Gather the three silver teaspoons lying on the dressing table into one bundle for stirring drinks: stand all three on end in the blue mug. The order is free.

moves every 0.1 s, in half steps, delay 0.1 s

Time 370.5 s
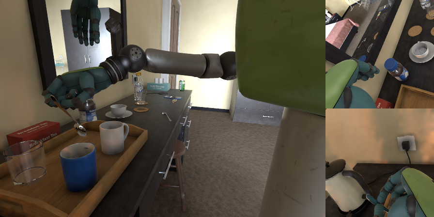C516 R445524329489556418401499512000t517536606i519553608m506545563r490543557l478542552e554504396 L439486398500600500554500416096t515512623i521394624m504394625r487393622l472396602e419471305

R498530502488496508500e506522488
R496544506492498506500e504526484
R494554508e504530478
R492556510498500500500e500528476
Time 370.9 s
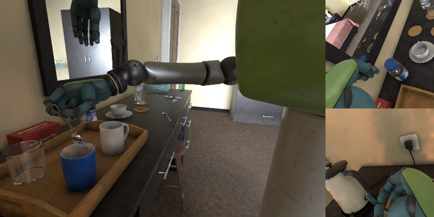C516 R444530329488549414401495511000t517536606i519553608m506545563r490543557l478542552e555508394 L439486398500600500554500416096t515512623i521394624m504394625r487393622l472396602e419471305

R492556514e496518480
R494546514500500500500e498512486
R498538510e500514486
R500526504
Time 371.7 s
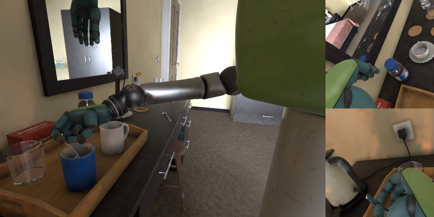C516 R442546333488549413401495511000t517535607i519553608m506545563r490543557l478542551e555515387 L439486398500600500554500416096t515512623i521394624m504394625r487393622l472396602e419471305

Rt500497500i500503500
Rt500497500
Rt500494501i499509499m500499504r500499502l501498502
Rt500496500m500499507r500497504l501499502
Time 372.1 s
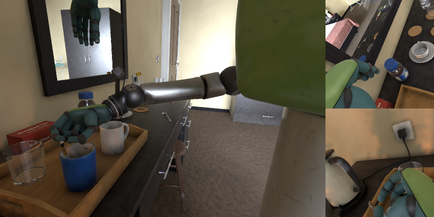C516 R442546332488549413401495511003t517533606i519556608m506545563r490543557l477542552e555515388 L439486398500600500554500416096t515512623i521394624m504394625r487393622l472396602e419471305

Rt500498500m500498508r500498506l501498505
Rm500500506r500500504
Rm500500504r500500503l500500503
Rm500501503r500500502l500500502
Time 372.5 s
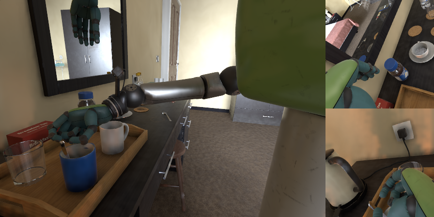C516 R442546333488549414401495511009t517529607i518564607m506543571r490540562l478540556e555515388 L439486398500600500554500416096t515512623i521394624m504394625r487393622l472396602e419471305

Rr500500502
Rr500500502
Rr500500502l501500501
R500498500t500498500i499502501
R500492504
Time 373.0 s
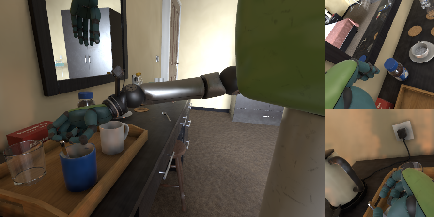C516 R442545333488549414401495511010t517530607i518564607m506544574r490540565l479540559e555515388 L439486398500600500554500416096t515512623i521394624m504394625r487393622l472396602e419471305

R502482510i500502500l500499501
R504468520
R506456530502498500500
R514458546508498500500
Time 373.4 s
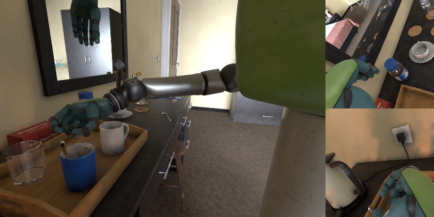C516 R443540336488549414401495511012t517528607i518566608m506544574r490540566l479539560e556513390 L439486398500600500554500416096t515512623i521394624m504394625r487393622l472396602e419471305

R522464562512498502500e522456554
R531478576516498502500e530456556
R537490586520496500500e536464548
R543498594524496500500e542470544
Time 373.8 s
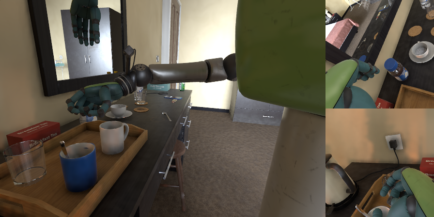C516 R448534350488558419401493509013t517528607i518567608m506544574r490540566l479539560e560504400 L439486398500600500554500416096t515512623i521394624m504394625r487393622l472396602e419471305

R543502596524496502500e542474538
R543504598524494502500
R541506594522494500500
R543508596524496500500
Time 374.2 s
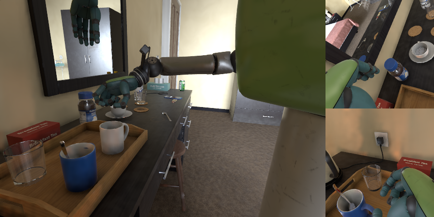C516 R457535372491571430401491504013t517528607i518567608m506544574r490540566l479539560e569498409 L439486398500600500554500416096t515512623i521394624m504394625r487393622l472396602e419471305

R543510592524496500500
R543510596524496500500e536478522
R541512594524496502500e532478520
R543512594524496502500
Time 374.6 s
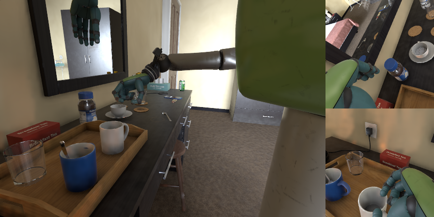C516 R467538393492582444401490500013t517528607i518567608m506544574r490540566l479539560e578495414 L439486398500600500554500416096t515512623i521394624m504394625r487393622l472396602e419471305

R543514594524496500500
R543516594524496500500
R541516592524496500500
R541518592524496502500e520488508
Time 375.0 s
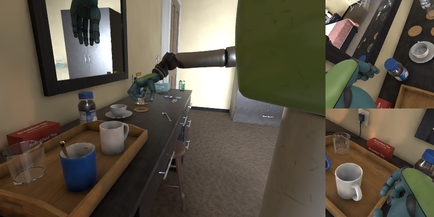C516 R476542414493591460401490495013t517528607i518567608m506544574r490540566l479539560e584492417 L439486398500600500554500416096t515512623i521394624m504394625r487393622l472396602e419471305

R541518592524496502500
R543520590524496500500
R543522590524496500500
R541526590524496500500
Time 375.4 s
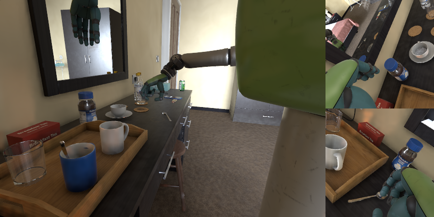C516 R485546435493597477401490490013t517528607i518567608m506544574r490540566l479539560e589490418 L439486398500600500554500416096t515512623i521394624m504394625r487393622l472396602e419471305

R541528592524496502500
R541528590524496502500e502498500
R541532590526496500500
R539536588526496500500
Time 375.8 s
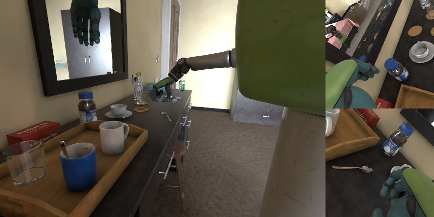C516 R494552455492600494401492485013t517528607i518567608m506544574r490540566l479539560e590491418 L439486398500600500554500416096t515512623i521394624m504394625r487393622l472396602e419471305

R539542582524496502500
R535542576522496502500
R531542566520496500500
R520532546516498500500
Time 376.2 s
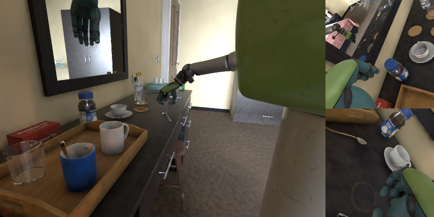C516 R503561473492599511402494481013t517528607i518567608m506544574r490540566l479539560e586493417 L439486398500600500554500416096t515512623i521394624m504394625r487393622l472396602e419471305

R512522530510498500500
R506510516506498500500
R500502504
hold
